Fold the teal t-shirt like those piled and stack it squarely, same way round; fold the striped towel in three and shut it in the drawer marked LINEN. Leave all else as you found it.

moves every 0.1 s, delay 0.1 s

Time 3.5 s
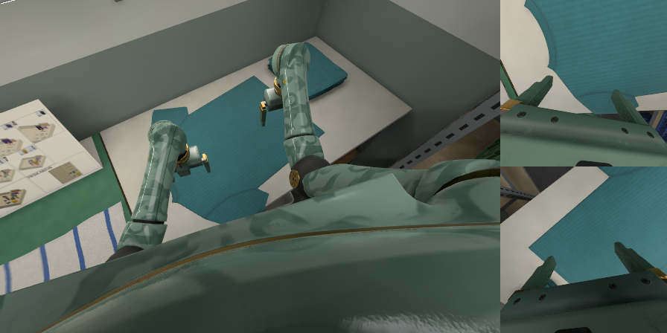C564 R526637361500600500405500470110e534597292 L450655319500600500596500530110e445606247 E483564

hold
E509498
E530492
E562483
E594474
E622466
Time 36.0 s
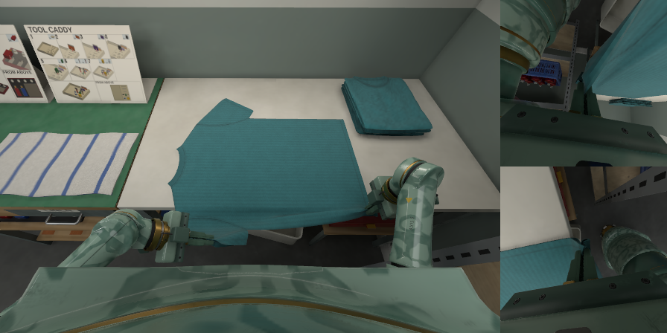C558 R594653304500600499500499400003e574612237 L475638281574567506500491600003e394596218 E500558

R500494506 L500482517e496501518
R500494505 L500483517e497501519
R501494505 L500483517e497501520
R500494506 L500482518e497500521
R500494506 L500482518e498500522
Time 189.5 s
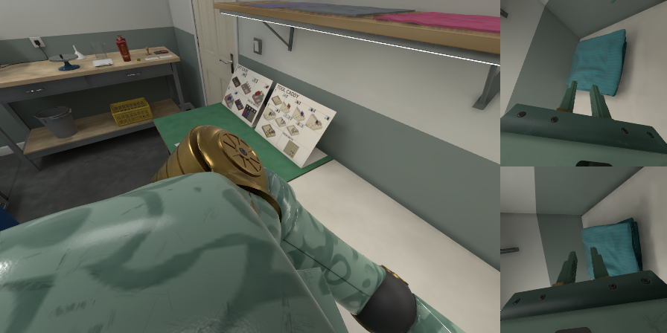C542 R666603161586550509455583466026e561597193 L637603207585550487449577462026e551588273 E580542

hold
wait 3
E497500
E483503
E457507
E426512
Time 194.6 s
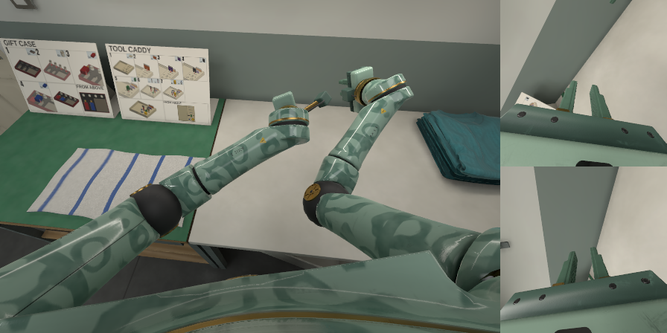C556 R576599394495550587531583454026e535592292 L529598367517550585535577447026e455584282 E492556

B510539574
B509537571
B509535566
B508531559
B507527552
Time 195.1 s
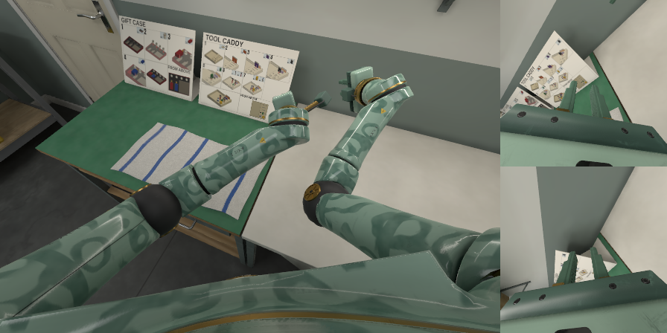C556 R576598394495550587531583454026e536592291 L529598368517550585535577447026e456584283 E492556

B506522543
B505517533
B504511522
B502505511
hold
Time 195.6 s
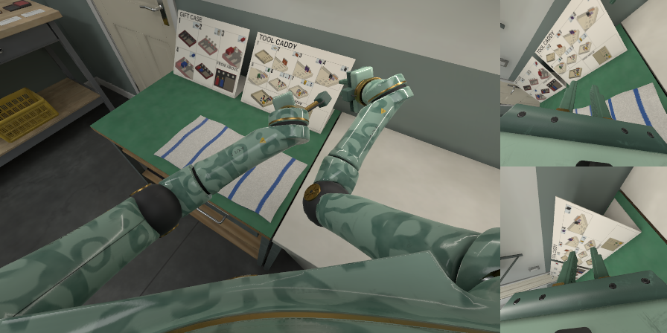C556 R576598394495550587532583454026e540592290 L529598367517550585535577447026e460584283 E492556

hold
hold
hold
hold
hold
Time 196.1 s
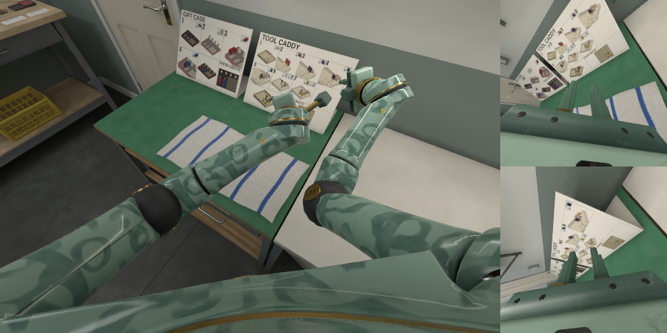C556 R576598394495550587531583454026e539593290 L529598367517550585535577447026e459584284 E492556

hold
R500502500 L500502500
R500509500e499509501 L500509500e500510501
R500517499e498519502 L500517499e500520502
R500523500e498524502 L499523500e499525502
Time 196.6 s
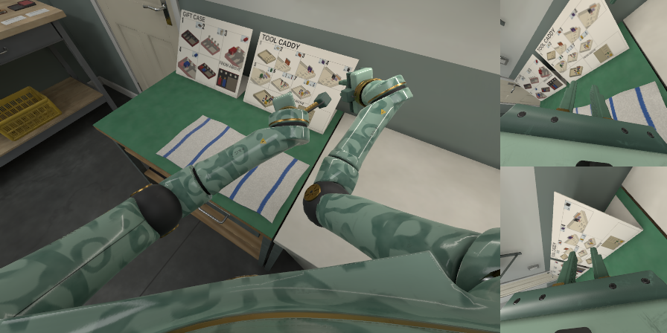C556 R576599394495550587531583454026e539593290 L529599367517550585535577447026e459584284 E492556

R500526501e499524501 L500526501e499525501
R500525500e499524501 L500525500500500500500e500524501
R500521499e499523501 L500520499e500523502
R500518499e499522502 L500518499e499523502
R500519500e499522503 L500519500e499523502
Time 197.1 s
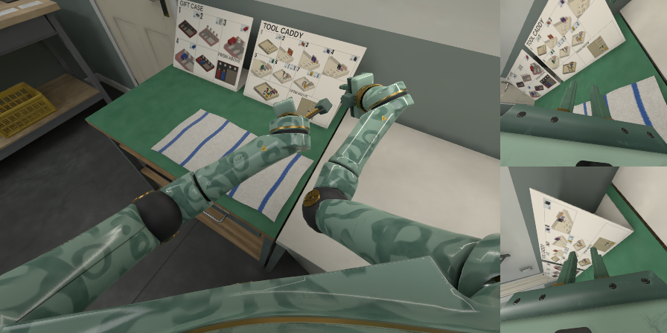C556 R577601390495550587531583454026e539595287 L529600364517551585535577447026e459587281 E492556

R500520500e499523503 L500520500e500524502
R500519499e499523503 L500518499e500524503
R500517499e499523503 L500517499e499524503
R500511499e499522505 L500512500e500522504
Re500513503 L500505499e501514502
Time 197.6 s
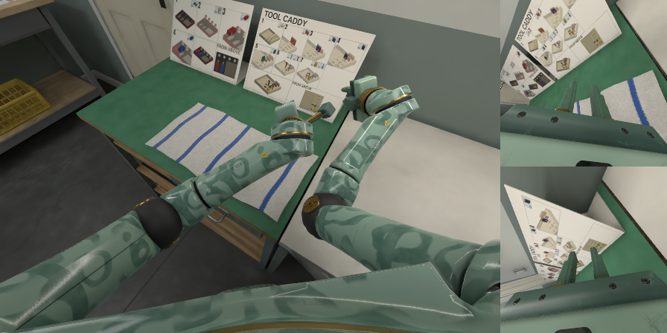C556 R577600386495550587531583454026e538597285 L530599360517551585535577447026e460589279 E492556

L500500499
hold
R500501499
hold
hold
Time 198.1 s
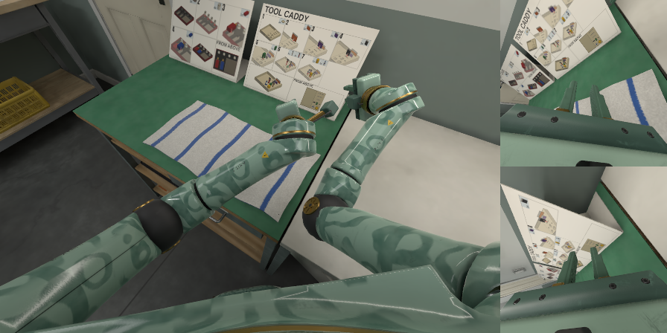C556 R577598385495550587531583454026e539595284 L530598359517550585535577447026e460588278 E492556

R503499499500501498500 L499500498
R508498500500501494500 L498500496499499499500
R511498500499502492500 L497501496497498499500
R513499500499502491500 L497501495497498499500
R514498500499502491500 L497501494497498499500
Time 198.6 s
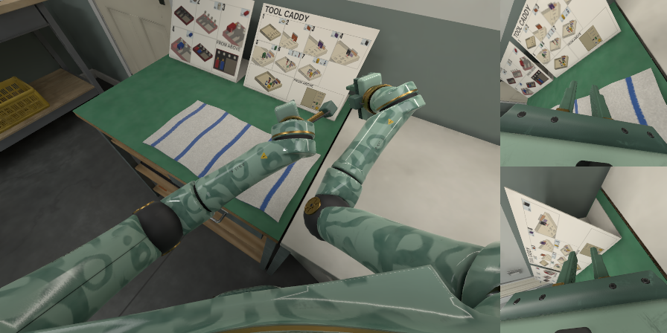C556 R581598386501551586538580453026e540596285 L529598358516553584537575446026e460589277 E492556

R514498500499502490500 L496501494496497499500
R515497500499502489500 L496501494496497499500
R517497500499503488500 L496501494496498499500
R517496500499503488500 L496501494496498499500
R517495499499502488503 L497501493496497499503
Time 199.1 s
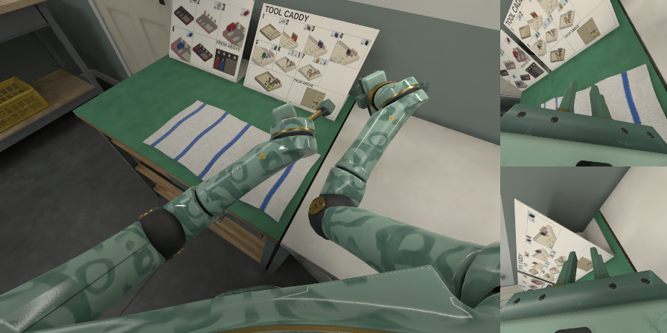C556 R589596386515551585551569449026e543596285 L527599354514558580541570442026e462591274 E492556

R518493499499502487500 L497502492496497499500
R518492499499503486500 L496502492496497499500
R517491499498503485500 L495502492496496499500e502502497
R518490499498503485500 L495503491495496498500e501501498
R519489499499503485500 L496503491495497498500e500501498
